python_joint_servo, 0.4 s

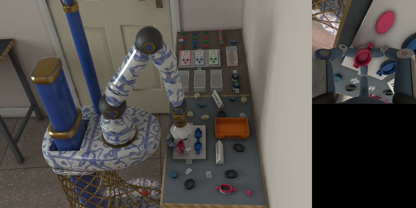R joints -7 26 -1 145 4 9 2, 319 28 780, -2 0 -100, 100 0 -2, 35, tips 0 -26 132, 22 13 132, -22 13 132. Torso joints 500. Base. Camera 447 -1066 2035, -14 73 -67, 99 10 -11
arm.servo_j([-0.119, 0.460, -0.014, 2.535, 0.065, 0.165, 0.043])
arm.gripper.move(0.035)
arm.move_thumb(0.000, -0.026, 0.132)
arm.move_index(0.022, 0.013, 0.132)
arm.move_middle(-0.022, 0.013, 0.132)
torso.move(0.500)
base.move(0.000, 0.000, 0.000)

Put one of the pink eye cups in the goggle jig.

arm.servo_j([-0.116, 0.482, -0.011, 2.534, 0.066, 0.144, 0.042])
arm.gripper.move(0.032)
arm.move_index(0.021, 0.012, 0.131)
